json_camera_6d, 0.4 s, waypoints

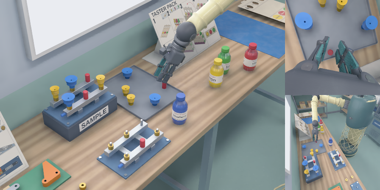R 85 -85 1940, -43 78 46, -26 -59 76, 31. Camera 1996, 0 -79 -61
{"arm": {"position": [0.085, -0.085, 1.940], "rotation": [-0.864, -0.213, -0.456, -0.256, -0.593, 0.763], "gripper": 0.031}}

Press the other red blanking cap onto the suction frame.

{"arm": {"position": [0.086, -0.060, 1.960], "rotation": [-0.864, -0.213, -0.456, -0.257, -0.593, 0.763], "gripper": 0.031}}
